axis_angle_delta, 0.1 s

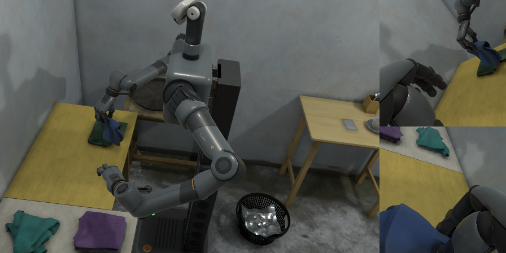R 415 -114 190, -3 -4 -100, 60 80 -5, 6, tips 13 27 124, 24 49 125, 6 51 126, -13 49 122. L 285 335 274, 24 -35 -91, -52 74 -42, 80, tips 17 2 123, 28 -95 125, 6 -95 125, -17 -95 121. Base. Camera 63 1248 1384, -3 -76 -65, -99 -6 12

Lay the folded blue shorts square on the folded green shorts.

right position: -0.9 -1.7 0.1; rotation: -0.04 0.06 -1.00 7.0; gripper: 0.0; thumb: 0.6 3.3 -1.2; index: -0.1 -1.7 -0.8; middle: 0.0 -1.1 -0.6; ring: 0.1 -0.1 0.0
left position: 0.0 0.0 0.0; gripper: 8.0; thumb: 0.0 -0.1 0.0; index: 0.0 0.0 0.0; middle: 0.0 0.0 0.0; ring: 0.0 0.0 0.0
base: 0.0 0.0 0.0
